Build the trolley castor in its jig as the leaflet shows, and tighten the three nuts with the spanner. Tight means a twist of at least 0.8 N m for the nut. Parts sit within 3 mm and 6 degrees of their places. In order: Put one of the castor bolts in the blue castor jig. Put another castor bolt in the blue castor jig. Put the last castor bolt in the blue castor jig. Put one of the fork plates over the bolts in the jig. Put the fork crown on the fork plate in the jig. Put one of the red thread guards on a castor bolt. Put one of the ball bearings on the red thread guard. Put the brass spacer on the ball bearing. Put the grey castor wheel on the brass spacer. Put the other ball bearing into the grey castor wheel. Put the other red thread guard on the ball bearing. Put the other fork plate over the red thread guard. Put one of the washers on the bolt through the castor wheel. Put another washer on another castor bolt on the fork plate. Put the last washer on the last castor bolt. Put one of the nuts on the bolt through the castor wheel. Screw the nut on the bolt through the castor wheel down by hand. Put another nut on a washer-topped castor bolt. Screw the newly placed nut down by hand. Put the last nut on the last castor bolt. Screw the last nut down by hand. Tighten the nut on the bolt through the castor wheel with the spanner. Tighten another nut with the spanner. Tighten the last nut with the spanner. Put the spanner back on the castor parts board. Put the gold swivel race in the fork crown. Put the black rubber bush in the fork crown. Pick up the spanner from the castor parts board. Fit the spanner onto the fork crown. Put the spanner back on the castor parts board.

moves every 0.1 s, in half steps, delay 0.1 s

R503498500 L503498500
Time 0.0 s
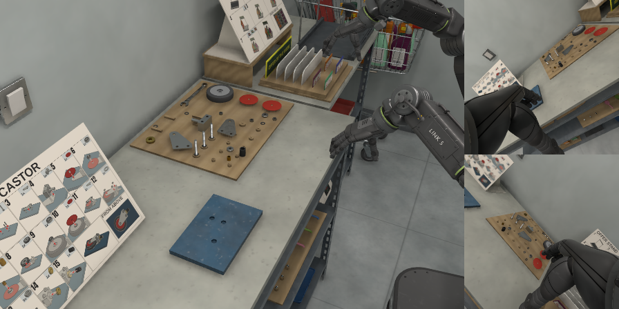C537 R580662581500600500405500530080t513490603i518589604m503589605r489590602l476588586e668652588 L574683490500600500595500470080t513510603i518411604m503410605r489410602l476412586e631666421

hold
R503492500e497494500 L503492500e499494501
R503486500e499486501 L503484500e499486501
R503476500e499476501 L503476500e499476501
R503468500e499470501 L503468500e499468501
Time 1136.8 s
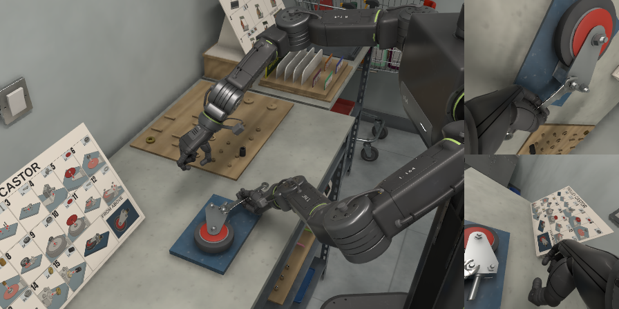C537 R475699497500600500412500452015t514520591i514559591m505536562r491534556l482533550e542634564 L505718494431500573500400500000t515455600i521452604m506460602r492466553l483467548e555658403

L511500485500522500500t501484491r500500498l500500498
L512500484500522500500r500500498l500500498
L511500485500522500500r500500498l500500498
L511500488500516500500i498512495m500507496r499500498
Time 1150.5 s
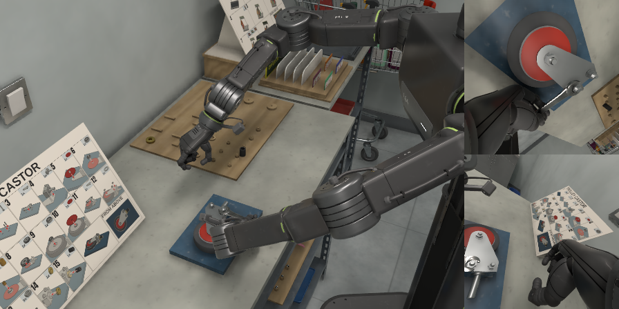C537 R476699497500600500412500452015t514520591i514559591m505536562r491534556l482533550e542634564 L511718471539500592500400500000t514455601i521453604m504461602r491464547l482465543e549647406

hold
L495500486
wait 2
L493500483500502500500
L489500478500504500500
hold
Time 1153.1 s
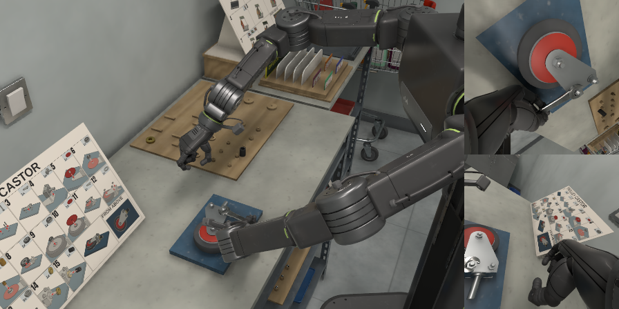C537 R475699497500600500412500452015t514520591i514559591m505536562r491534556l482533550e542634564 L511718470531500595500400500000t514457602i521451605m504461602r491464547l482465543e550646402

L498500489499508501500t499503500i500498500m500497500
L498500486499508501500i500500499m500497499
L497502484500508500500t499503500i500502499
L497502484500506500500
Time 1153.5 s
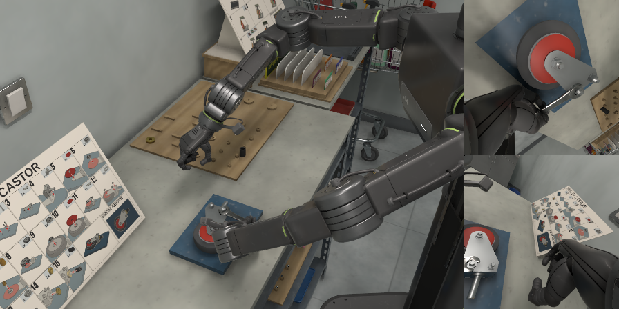C537 R475699497500600500412500452015t514520591i514559591m505536562r491534556l482533550e542634564 L511718469535500594500400500000t514460601i521449604m504455603r491464547l482465543e550646403

L498502489500506500500i499503500
Li499504499m500504497
Lm500506496
Lt500498499
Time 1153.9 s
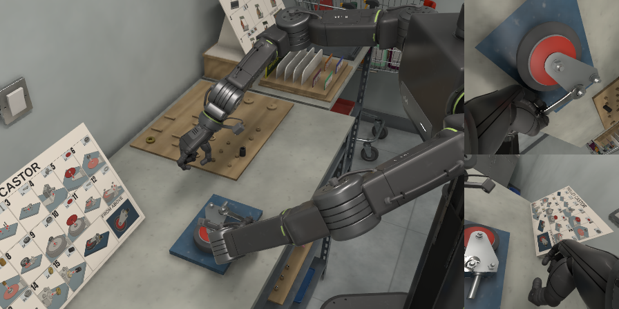C537 R475699497500600500412500452015t514520591i514559591m505536562r491534556l482533550e542634564 L510719469538500592500400500000t514463602i521451605m504453604r491464547l482465543e549647405

Lt500497499i499503499m500507496
Li499503499m500507496
Lt500501500i499501499m499504496r500500501l500500501
Lt499507501i499498500m499500498r500501503l500502502
L499498493t499511502i499496500m500497499r500502505l501503503
L499496493t499511502i499496501m500497500r500501503l501501504
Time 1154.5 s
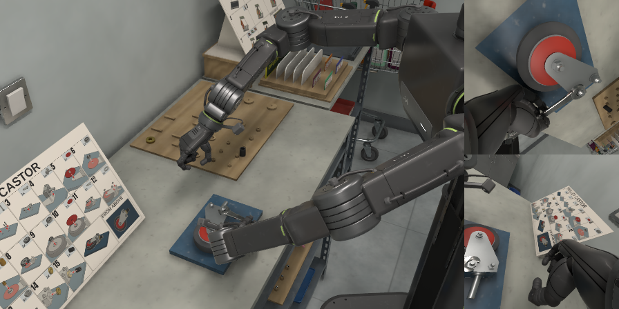C537 R475699497500600500412500452015t514520591i514559591m505536562r491534556l482533550e542634564 L510719468538500592500400500003t513467603i520450604m504452603r491464549l481466545e549647405

Lm500496501
Lt500502501i500499501m501496501r500500502l501501502
Ll500500501
Lm501499501l500500502
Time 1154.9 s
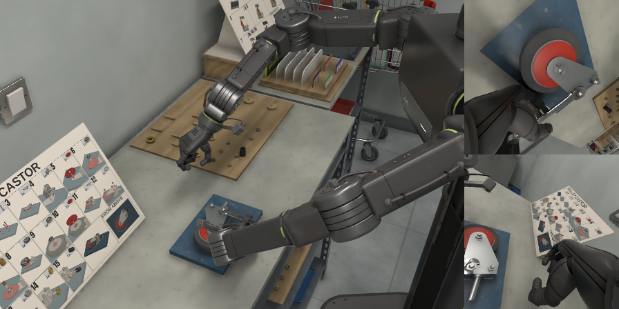C537 R475699496500600500412500452015t514520591i514559591m505536562r491534556l482533550e542634564 L510718467538500592500400500016t512475605i520446605m504446604r491465553l482467548e549647405

Lm501500501r500500502
hold
hold
Lt500494500i500506500m500505500r500501501
L503500500
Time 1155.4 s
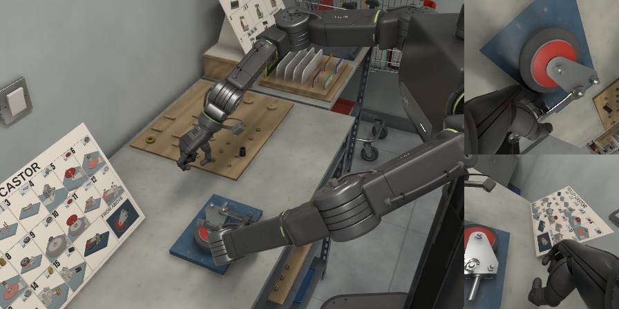C537 R475699496500600500412500452015t514520591i514559591m505536562r491534556l482533550e542634564 L510718468538500592500400500016t512475605i520446606m506445605r491465555l482467550e549647405

L503502500t500494500i500503500m500505500
L503504500t500494500i500499499m500505500
Lt500494500m500505500
Lt500497499i500503499m500501499
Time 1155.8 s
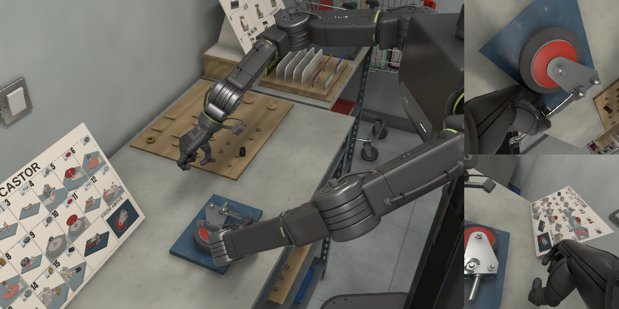C537 R475699497500600500412500452015t514520591i514559591m505536562r491534556l482533550e542634564 L510719468538500592500400500004t512468605i520450606m506451606r491466555l482467550e550648406

Lt501494497i499506499m499503498r500500498l500500499
Lt501492496i499507499m499504497l501500498
Lt501493497r500500497
Lm500505498l501500498
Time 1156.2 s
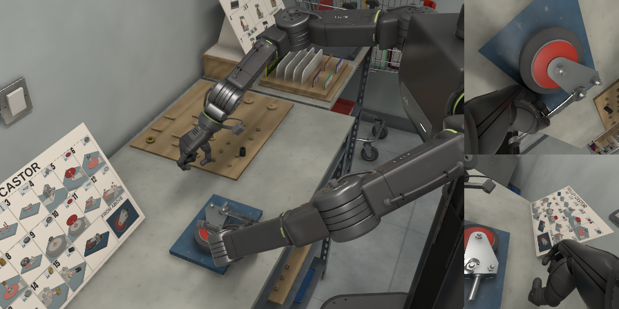C537 R475699497500600500412500452015t514520591i514559591m505536562r491534556l482533550e542634564 L510719468538500592500400500001t512465604i520452605m505452605r491466554l482467549e550648406

Lr500500498l501500498
Lr500500498l500500498
hold
Lt501492497m500503498r500500498l500500498
L503494500496498498500
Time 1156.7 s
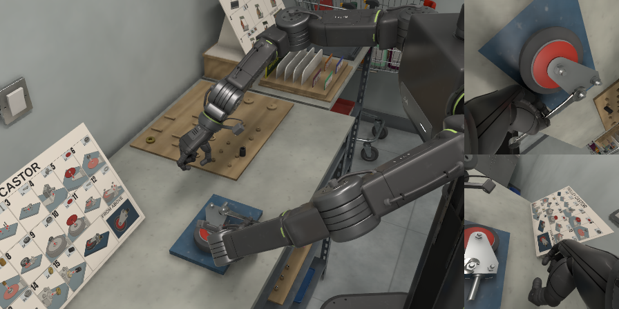C537 R475699497500600500412500452015t514520591i514559591m505536562r491534556l482533550e542634564 L510719468538500592500400500001t513466604i520453605m506452605r491466551l482467546e550648406

L506492500493496498500r500499498l500499498
L509490498
L513492494
L515492490i499505498m499504499r500499499l500499499
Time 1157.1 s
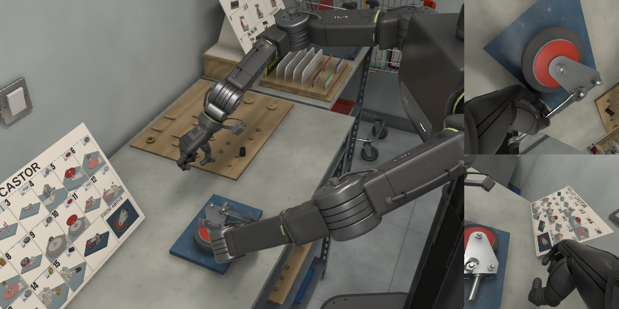C537 R475699497500600500412500452015t514520591i514559591m505536562r491534556l482533550e542634564 L510718467537503593499400503000t513465604i520453605m506452605r492466549l482466544e549646404

L519490488500498500500
L526490496500486500500
L531492508500472500500
L531494518500462500500t500493498r500499499
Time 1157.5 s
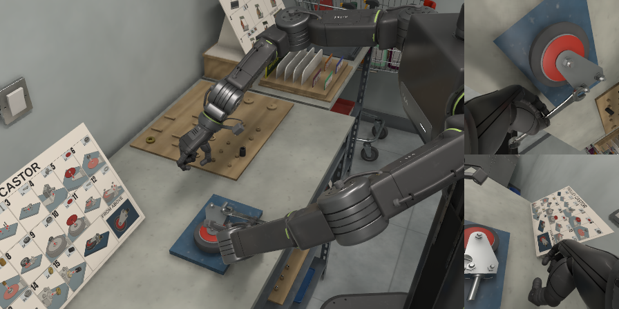C537 R475699497500600500412500452015t514520591i514559591m505536562r491534556l482533550e542634564 L513717466532503595499400503000t513466604i520453605m505452605r492465548l482465543e551643399

L530496525500460500500
L526496530500458500500
L521498532500458500500
L516498534500458500500
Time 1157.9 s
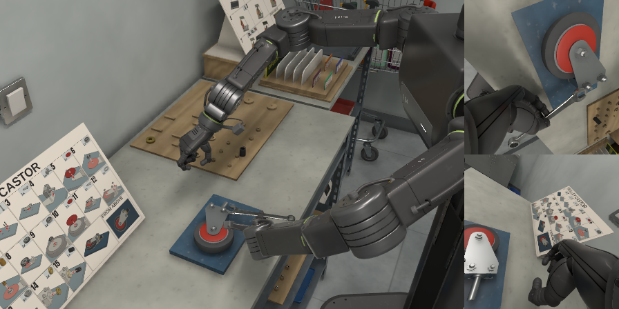C537 R475699496500600500412500452015t514520591i514559591m505536562r491534556l482533550e542634564 L517717471507503600498400503001t512466604i519453605m505452605r492464547l482465543e554640391

L513498536500458500500
L512498538500458500500
L510496539500458500500
L506496540500458500500
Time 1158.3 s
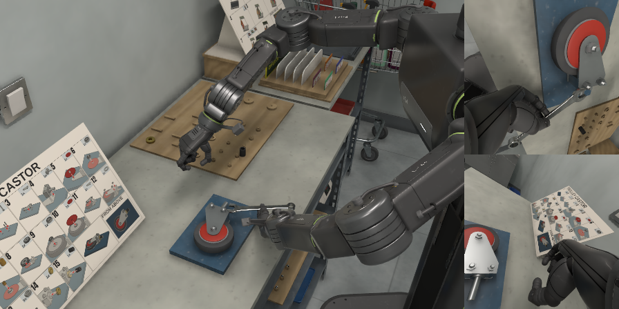C537 R475699496500600500412500452015t514520591i514559591m505536562r491534556l482533550e542634564 L518717477482503598498400503001t512466604i519453605m505452605r492464547l482465543e556641388

L502496541500456500500
L498498540500456500500
L493498538500458500500e501540523
L492500536500458500500e503546527
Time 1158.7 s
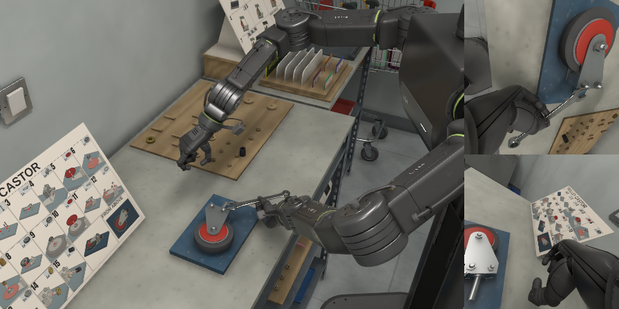C537 R475699497500600500412500452015t514520591i514559591m505536562r491534556l482533550e542634564 L517716484456503590497400502001t512466604i519453605m505452605r492464547l482465543e556645391

L491502532500460500500e502544530
L492502521500472500500
L492502509
hold
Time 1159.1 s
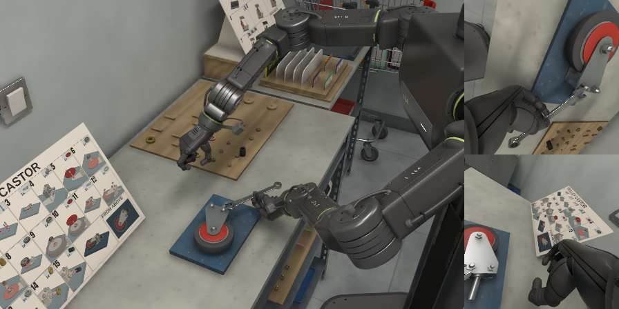C537 R475699497500600500412500452015t514520591i514559591m505536562r491534556l482533550e542634564 L514717489439503579496400501001t512466604i519453605m505452605r492464547l482465543e556652395

L500500500501498501500
hold
hold
hold
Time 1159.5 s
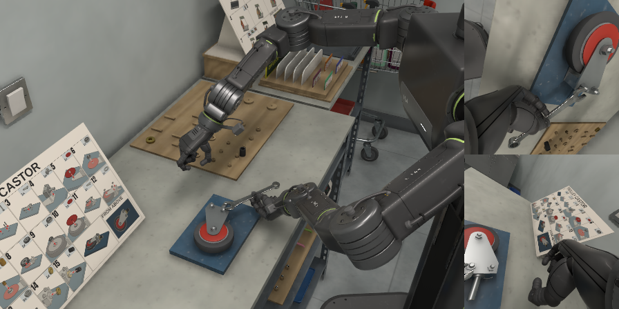C537 R475699496500600500412500452015t514520591i514559591m505536562r491534556l482533550e542634564 L514717489438503578497400501001t512466604i519453605m505452605r492464547l482465543e556653396

L506500498497500500500
L507502496497498500500
L506506498497498500500
L500506500
L493506498
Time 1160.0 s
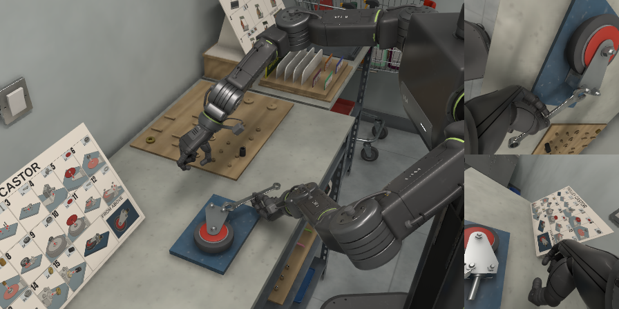C537 R475699497500600500412500452015t514520591i514559591m505536562r491534556l482533550e542634564 L514718488437504578497400502001t512466604i519453605m505452605r492464547l482465543e557653396

L492502497
L490500495
L490500495
L493500495
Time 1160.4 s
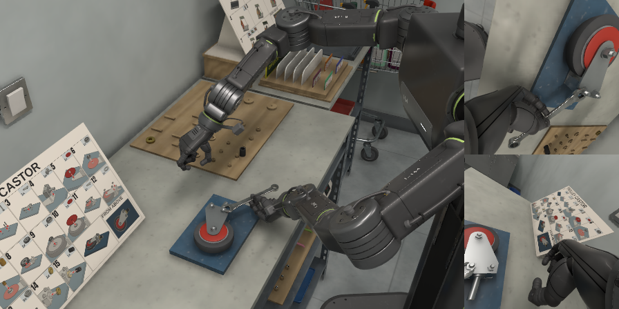C537 R475699497500600500412500452015t514520591i514559591m505536562r491534556l482533550e542634564 L513719488437504578496400502001t512466604i519453605m505452605r492464547l482465543e556653396

L496500498
L497500500
L497498500i499506498m500502499
L499498499
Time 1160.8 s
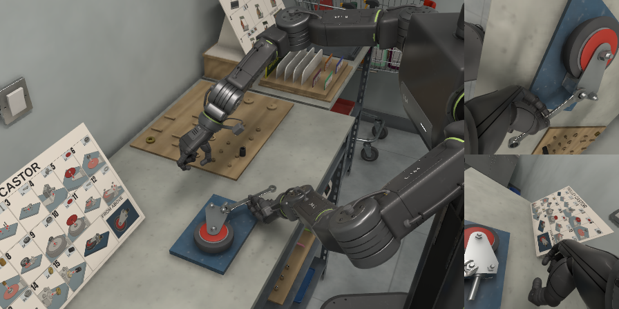C537 R475699497500600500412500452015t514520591i514559591m505536562r491534556l482533550e542634564 L511719487437504578497400502001t512466604i519453605m505452605r492464547l482465543e556653396

hold
hold
hold
L501500499503500497500
L500500500504500496500
